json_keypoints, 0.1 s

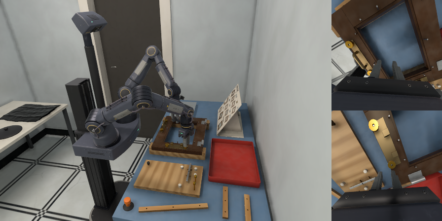R 528 -30 127, 0 0 -100, 34 94 0, 24. L 411 202 152, 0 0 -100, 85 -53 0, 31. Base. Camera 705 -1111 907, -24 86 -45, 97 24 -5
{"right": {"points": [527.9, -30.2, 247.2, 520.4, -51.2, 127.3, 535.2, -9.7, 127.2]}, "left": {"points": [411.5, 201.7, 272.4, 432.7, 188.1, 152.3, 389.5, 215.3, 152.5]}, "base": [0.0, 0.0, 0.000]}

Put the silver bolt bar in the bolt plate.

{"right": {"points": [530.8, -36.5, 247.5, 526.6, -58.6, 127.6, 534.4, -15.2, 127.4]}, "left": {"points": [411.1, 201.6, 272.7, 432.7, 188.1, 152.7, 389.5, 215.4, 152.7]}, "base": [0.0, -0.1, 0.000]}
